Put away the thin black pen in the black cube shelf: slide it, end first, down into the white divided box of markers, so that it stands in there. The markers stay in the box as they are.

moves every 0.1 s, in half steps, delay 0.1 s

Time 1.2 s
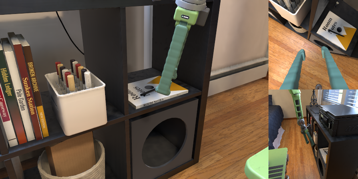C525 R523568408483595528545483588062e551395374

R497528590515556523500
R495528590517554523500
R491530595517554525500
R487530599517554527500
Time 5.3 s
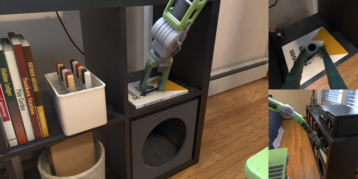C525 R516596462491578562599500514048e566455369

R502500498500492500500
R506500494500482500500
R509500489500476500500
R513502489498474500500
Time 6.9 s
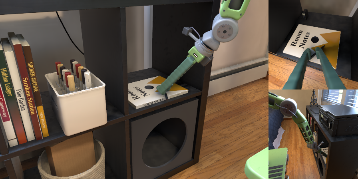C525 R528595456448579533554500584020e588442393

R520502501500464498500
R516502503500468498500
R512502503500474500500
R510502501500482500500
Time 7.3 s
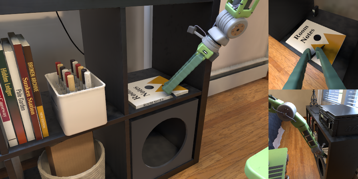C525 R532595456442580517529500596020e597447394

R506502500500490498500
hold
hold
R498500500502502502503
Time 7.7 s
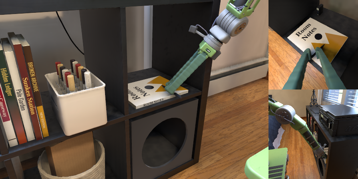C525 R534595456442580512521500598020e600450394

R500498496500512502500
R504496492500524500500
R507496488500532498500
R509498485498536498500
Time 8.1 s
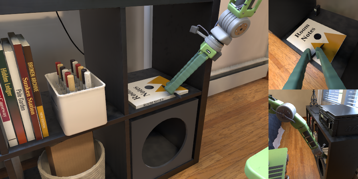C525 R534595456442580518530500596021e598445396

R509498485498538498500
R511498487498538498500
R511500485498540498500
R511500485500544498500
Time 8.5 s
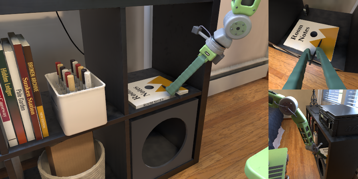C525 R536595452450581532555501584023e590437396

R513502485500546498500
R513504485498548498500
R513508485498548498500
R511516487500538496500
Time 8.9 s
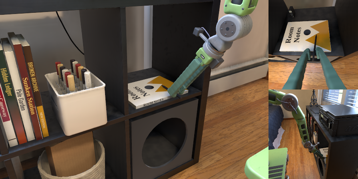C525 R539595448466582547582501557023e577434390

R509524489500524498500
R504522496500512500500
R502518500500504500477
R500510502
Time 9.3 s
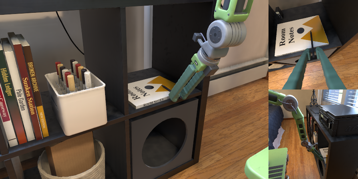C525 R540599446475582551590500544023e574437387

hold
hold
hold
hold
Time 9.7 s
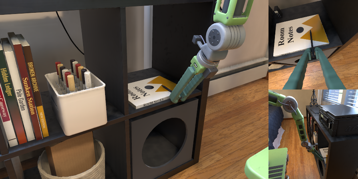C525 R540601446475582551590500543011e574439386

hold
hold
hold
hold
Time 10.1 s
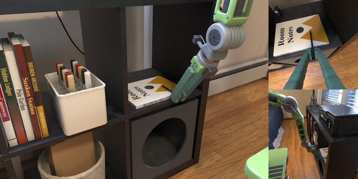C525 R540601446475582551590500543007e574439386

hold
hold
R500492498
R502482494500502500500
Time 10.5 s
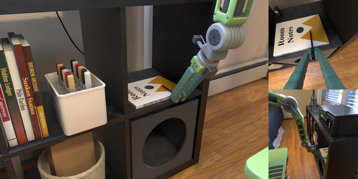C525 R540600446475582551590500543007e574438386

R501468482496512502500
R496458472490524507500
R492452464487534511500
R486452459487542515500
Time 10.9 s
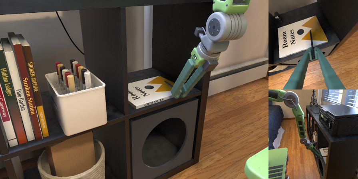C525 R540593442478583551595506532007e570431386

R480450455487550519500
R473448451485554521500
R469448452485556521500
R467448454489556523500
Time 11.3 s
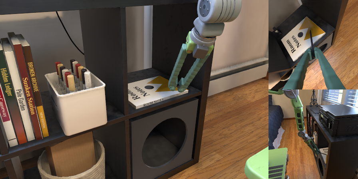C525 R535581432484585549597522493007e559417381

R465450454491556523500
R466452456491556525500
R464454458493556524500
R462454458495554526500
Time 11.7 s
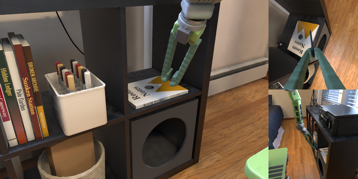C525 R526569420490586549576539448007e547402370

R460454460497554526500
R460456462497554526500
R458456462500554528500
R458458462502554530500
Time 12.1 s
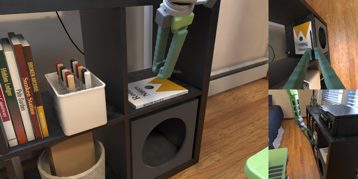C525 R518560413493586551544549425007e542396362

R458460464502554530500
R458460466502552530500
R456460468504550532500
R456462470506550534500
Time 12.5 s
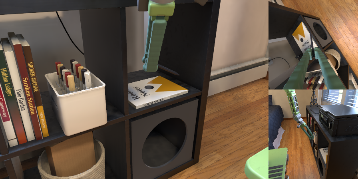C525 R508550404495583556493556417007e535389348

R454464472508550536500
R454464472508550536500
R453464475508548538500
R453466479508546540500
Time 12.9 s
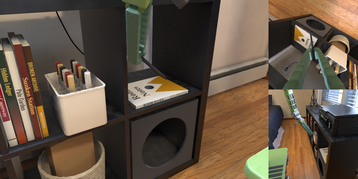C525 R498542398495578563448552432007e532387337

R453468481510544540500
R453470483512542541500
R453472487514542543500
R453474491514540543500
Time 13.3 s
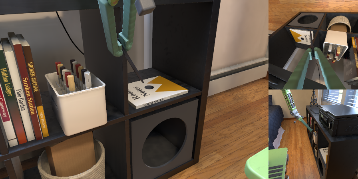C525 R487535394494570571416535459007e529389328

R452478497514538545500
R452480501517536547500
R456486504516528543500
R464490510516522535500
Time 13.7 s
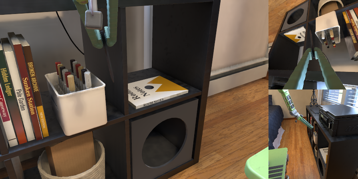C525 R478531394493560580402510484007e527394322

R471494514513516527500
R479496511511512521500
R488498507507506514500
hold
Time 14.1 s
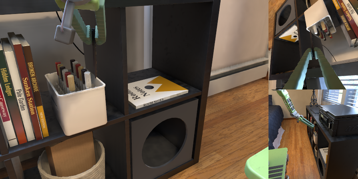C525 R472530397493551586400492496007e527404320

hold
hold
R501502516
R502506532502500500500
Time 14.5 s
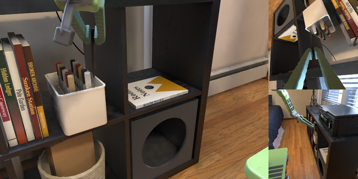C525 R472530398492551586400491496007e527405320

R502510538
R502514534502500502500
R501518526
R499520514
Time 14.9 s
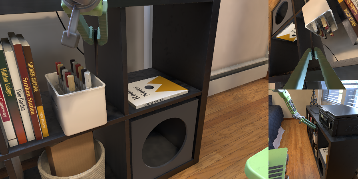C525 R473533405492550586401490497007e528409325

R500520504502498502500
R502522498502498504500
R504528496504500506500
R506534496504500508500
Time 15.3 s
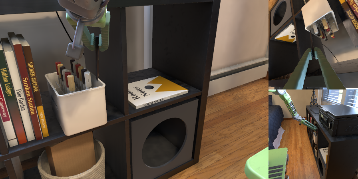C525 R473538406491548587401488496007e528415325

R506540498506500508500
R504544498506500508500
R502546498504500508500
R502544498504500508500
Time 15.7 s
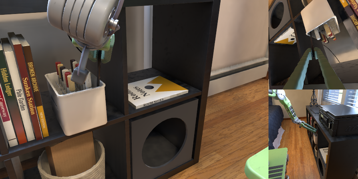C525 R474546405489544589401483496007e530425323

R502538500504500508500
R500534502504500508500
R500526502
R500520500502498504500
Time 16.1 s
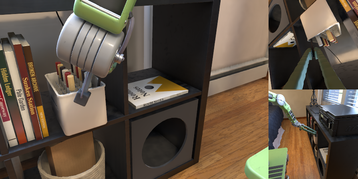C525 R474555405488540591402478497007e533438322

R500510500
hold
hold
R502500500500502500510
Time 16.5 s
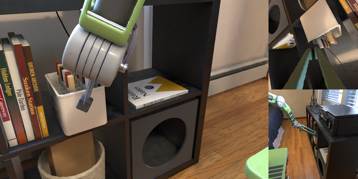C525 R474556405487539591403477496007e535441322

R502502500500502500509
R502502500
hold
R502500500
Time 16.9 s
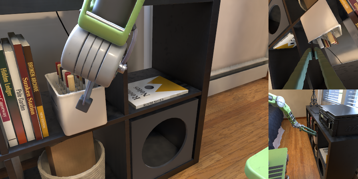C525 R475557405487539591403477496010e535442322

hold
R501494490
R503488478
R506480464
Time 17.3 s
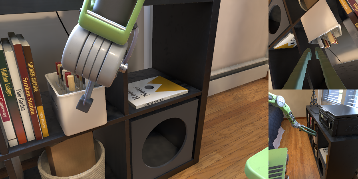C525 R475556404487539591403477496016e535441321

R508474456500498496510
R507464452501496488500
R507458450503494480519
R507458454503492478500
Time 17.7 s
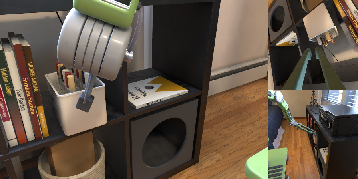C525 R476549394487540591402483493016e531431316

R506462462503494482521
R504468472503496488500
R503474478502498492500
R503484488
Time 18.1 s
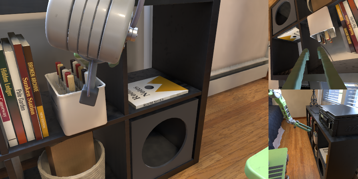C525 R478541385486539591401495487037e527419309

R502496496
hold
hold
hold
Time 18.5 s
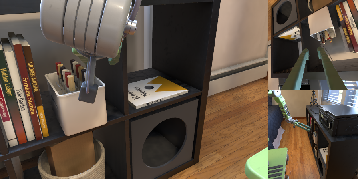C525 R478540385487540591401495488037e527419309

hold
hold
hold
hold
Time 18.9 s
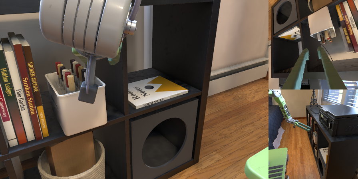C525 R478540385487540591401495488037e527419309

hold
hold
hold
hold
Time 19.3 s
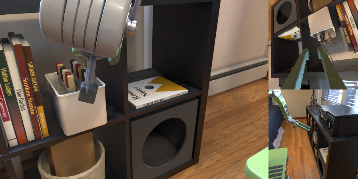C525 R478540385487540591401495488037e527419309

hold
hold
hold
hold
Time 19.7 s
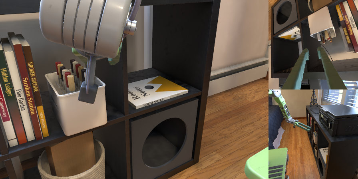C525 R478540385487540591401495488037e527419309

done
